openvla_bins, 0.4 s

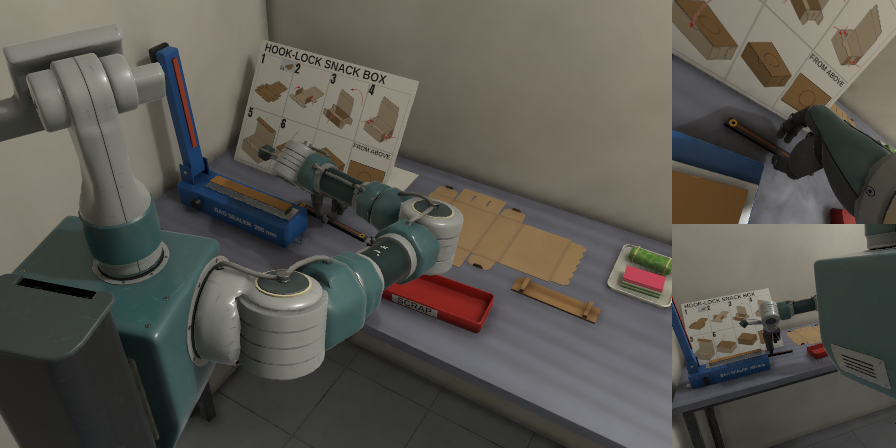R -11 -24 1358, 4 76 65, 64 -52 56, 26, tips 15 27 124, 24 67 125, 6 68 125, -10 40 66, -21 39 60. Camera 860, -1 -78 -63

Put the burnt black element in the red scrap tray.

128 136 134 128 128 128 69 128 128 128 128 128 128 128 128 128 128 128 128 128 128 128
